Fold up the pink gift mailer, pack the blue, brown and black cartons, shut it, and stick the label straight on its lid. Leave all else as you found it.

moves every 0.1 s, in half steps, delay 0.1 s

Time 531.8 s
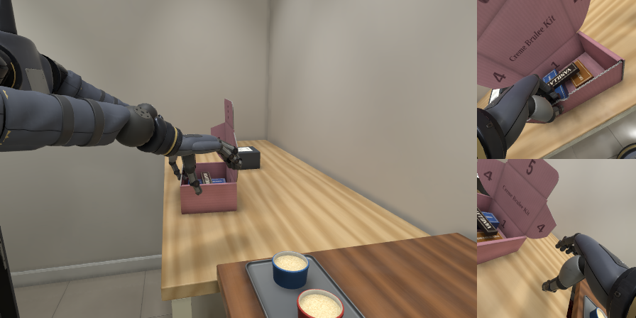C514 R487550415534590526572457554084t515498625i521596626m504597626r487597621l472596607e411502322 L456571483501600500401501485000t516463623i524451624m504450625r487450622l473450610e397535552

Lt504463479i494518491m501512494r502507497
Li497520489m499512493r501506497
hold
hold
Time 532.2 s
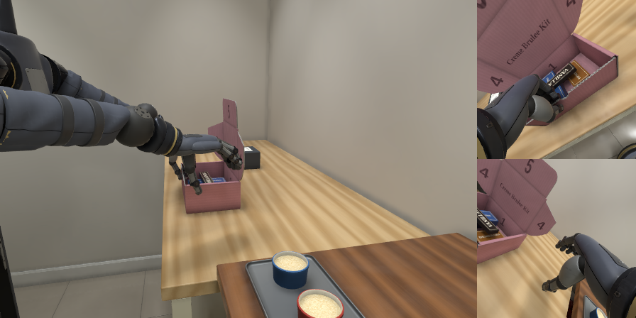C514 R487550415535590526572457554084t515498625i521596626m504597626r487597621l472596607e411502322 L456571483501600500401501485000t516462623i521450624m504451625r487452622l473452609e397535552

L497498501
L497496501
hold
hold
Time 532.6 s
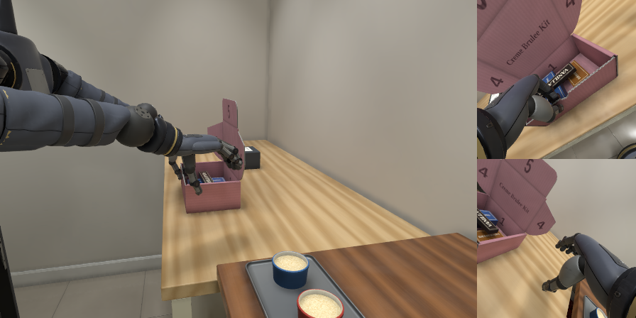C514 R487550415534590526572457554084t515498625i521596626m504597626r487597621l472596607e411502322 L456571483501600500401501485000t516462623i520450624m506451625r487452621l473452609e397535552

hold
R525502519499494497500
R551504536499488497500e549516529
R564508547501488498500e562514540 L501504503
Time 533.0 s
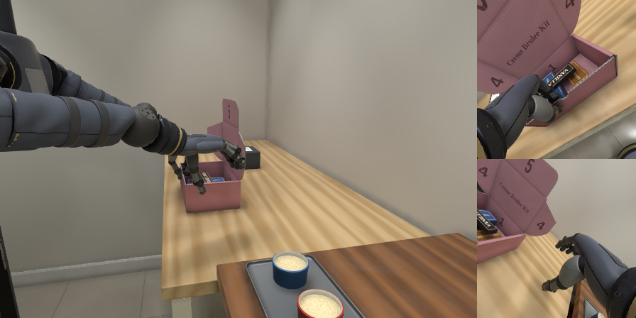C514 R492551419534590527570456557084t515498625i521596626m504597626r487597621l473596607e416504325 L456571483501600500401501485000t516462623i520450624m506451625r487452621l473452609e397535552

R564508547500490500500e558516541 L501506503
R553510548500494500500e555518544 L499506502
R541510548 L498506499
R523506544 L498510499t504464480i499520490r502506497
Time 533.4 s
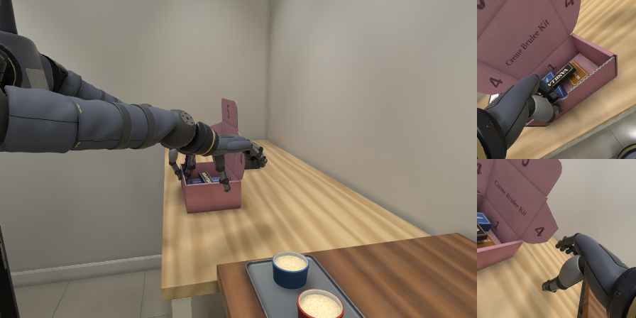C514 R503553429533590529567456560084t515498625i521596626m504597626r487597621l473596607e428508334 L456572483501600500401501485000t516462623i520450624m506451625r487452621l473452609e397536552

R505504535 L498512499
R489502520
R479500506
R474500502
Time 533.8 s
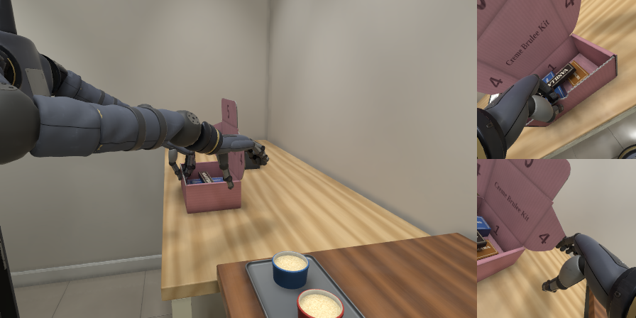C514 R502553434533590529567456560084t515498625i521596626m504597626r487597621l473596607e430510336 L456572483502600500401502485000t516462623i520450625m506451625r488452621l473452609e397536552

R473500504
R475500506
R473500510
R474500514 L498512499
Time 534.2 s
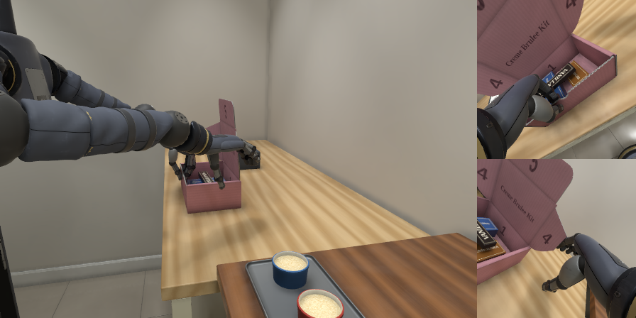C514 R497553434533590529567456559084t515498625i520596626m504597626r487597621l473596607e428511335 L456572483502600500401502485000t516462623i520450625m506451625r488452621l473452609e397536552

R473500516i502501499
R472500520
R473498524
R473500529i502501500
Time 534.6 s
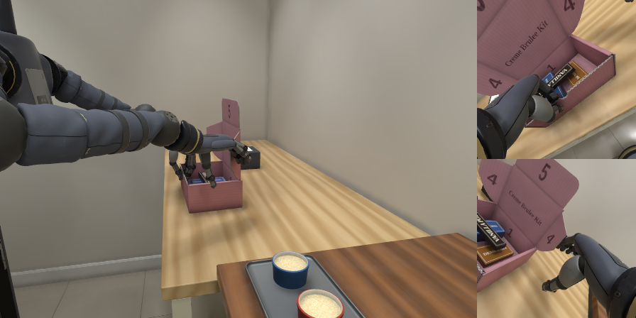C514 R491553438533590530567456559083t515498625i521596625m504597626r487597621l473596607e427513335 L456572483502600500401502485000t516462623i520450625m506451625r488453621l473452609e397536552

R474500533498498499500i502501500
R475500536
R477502537
R478502535
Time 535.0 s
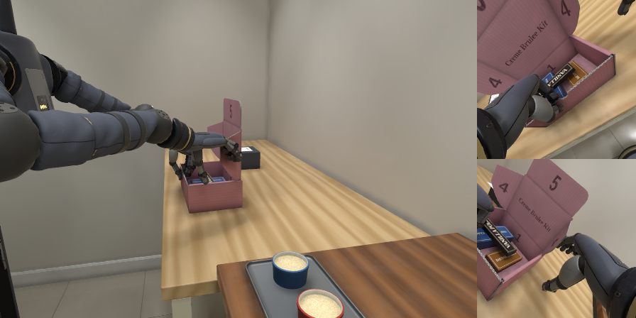C514 R486553444533590529567456560084t515498625i522596625m504597626r487597621l473596607e430516338 L456572483502600500401502485000t516462623i520450625m506451625r488453621l473452609e397536552

R482500528
R498500493
R515500456i501502500
R527500427e465462454
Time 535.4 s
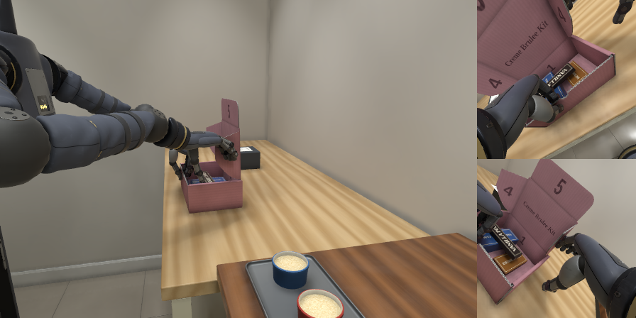C514 R485554443533590529567456560084t515498625i522597625m504597626r487597621l473596607e428516337 L456572483502600500401502485000t516462623i520450625m506451625r488453621l473452609e397536552

R526500422i500501500e462454451
R518498447i499499500e474470470
R506500481
hold
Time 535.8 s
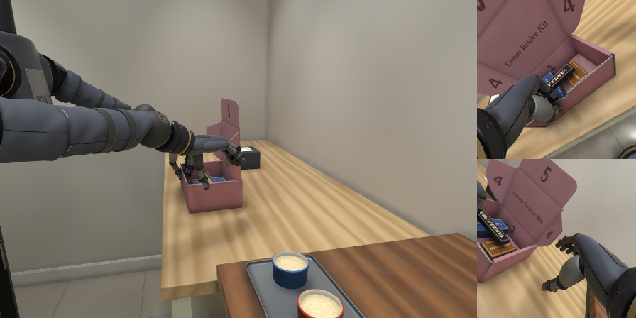C514 R489553432533590529566456560084t515498625i521597625m504597626r487597621l473596607e423510331 L456572483502600500401502485000t516462623i520450625m506451625r488453621l473452609e397536552

hold
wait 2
Rt500507500i500494501m500492500r500494500l500495502 L496504499t501481492i500511495m499507496r500503498
Rt500510500m500490500 L496498499t501500500i500501500m500501500r500501500
Ri500495500m500495500r500494500l500495502 L498498499t500501500i500499500m501499500r500498500l500498500
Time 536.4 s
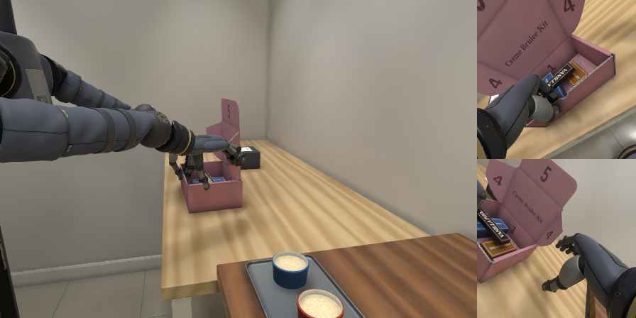C514 R489553432533590529567456560077t515501625i521594626m504592626r487594621l473593608e423510331 L456571483501600500401501485000t516462623i521449625m505451625r488453621l473452609e397536552

Rt500502500i500497500m499496500r500495500l500497501 L498494499t500502500i499497500m501497500r500497500l500497500
Rt500501500i500497500 L498472499t500502499i500496499m501496499r500495500l499496500
Ri500496500m500498500 L499446502t499507500i500490500m500487501r501492500l499488500e518472504
Rt500506500i500498500 L499434510500504500500t499515500i500482500m500481500r500482501l499477501
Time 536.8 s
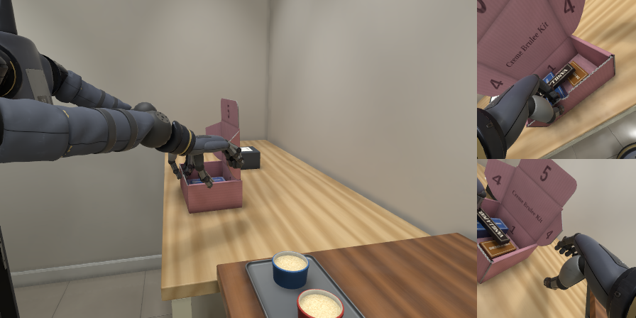C514 R489553432533590529567456560066t515506625i521589626m504587626r487588621l473589609e423510331 L456567483501600500401501485004t516465623i520446624m506447624r488449621l473449609e399533552

Rt500501500 L494438523499510496500t499522501i500478501m499480500r500474501l499476501
Rt500505500i500498500m500498500 L486456548499520491500t499523501i500476500m498481500r499471500l498475501
Rt500498500i500499500m500500499 L479474573498528487500t500514500m498483500l500485500
L477484585499532485500t500507500l502492499
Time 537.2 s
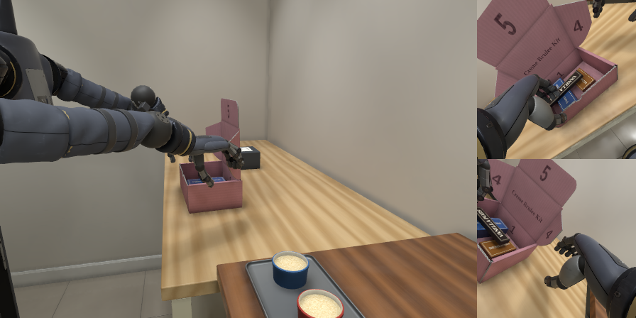C514 R489554432533590529567456560061t515510625i521586626m504586626r487587621l473589609e423510331 L454556490506600499400506495053t515489624i521419625m505422625r487419622l471418610e391527564

Rm500501500 L477488585499532485500r500497500l502495499
L477488581496532486500m500498500e382452574
L479486580497532484500e379442564
L480486584497532484500
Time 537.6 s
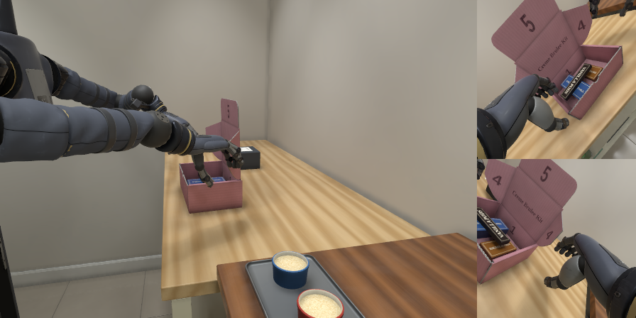C514 R489553432533590529566456560063t515508625i521586626m504587625r487587621l473589609e423510331 L450553508516599495403517519064t515493624i521414625m504414625r487413622l473411609e366517580

L482486589497528484500
L500484593496514482500
L518482595496500482500
L533484589491490482500
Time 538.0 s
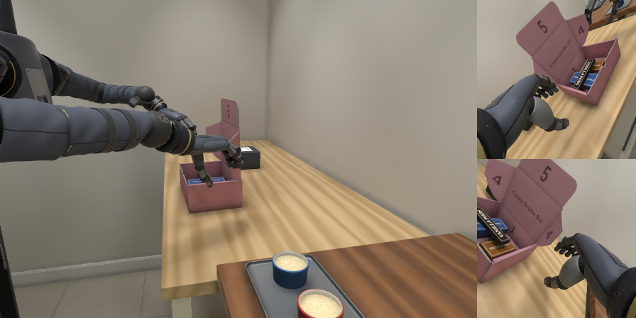C514 R489553432533590529566456560063t515508625i521586626m504587625r487587621l473589609e423510331 L448550527527596490410529533064t515493624i521414625m504414625r487413622l473411609e346507585

R505500498502500501500 L541488577487486481500
R518490489515496501500 L545494549482488479500
R532480479527492501500 L548498521476492477500
R541474478533490503500 L552498501471496480500
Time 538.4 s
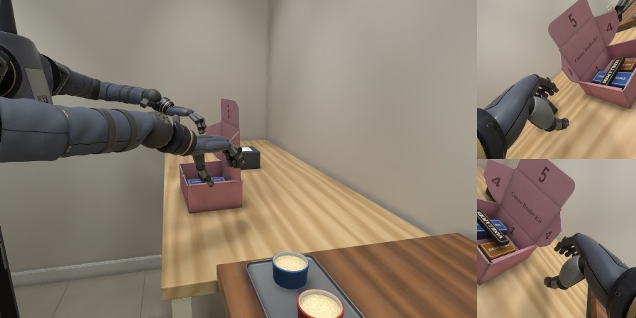C514 R491552431532588536565452558063t515508625i521586626m504587625r487587621l473589609e421509329 L458547540542589483413545521064t515493624i521414625m504414625r487413622l473411609e344507585

R542472487532488505500 L553494493472500484500
R534476501521488505500 L543492491480506491500
R522480510511490506500 L530490493488508498500e536470506
R514484515504490506500 L522488497493508502500e533470503
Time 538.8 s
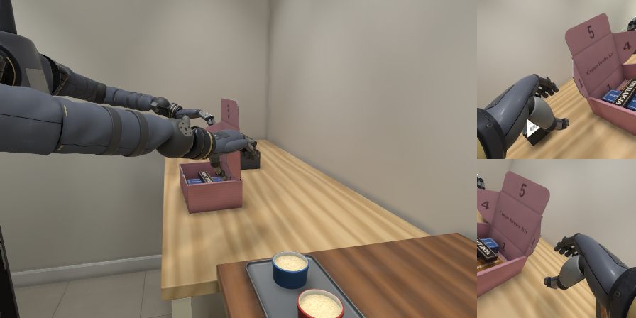C514 R498546430525580555563443554063t515508625i521586626m504587625r487587621l473589609e425500331 L468546538549580467418556514064t515493624i521414625m504414625r487413622l473411609e352507585

R514486513502490505500 L520486496494508504500e525484500
R515486511502492507500 L519488494494510504500e525506496
R518486517503490510500 L524486491492512504500e526526492
R526476530506482513500e547430560 L539478486487518508500e543540485
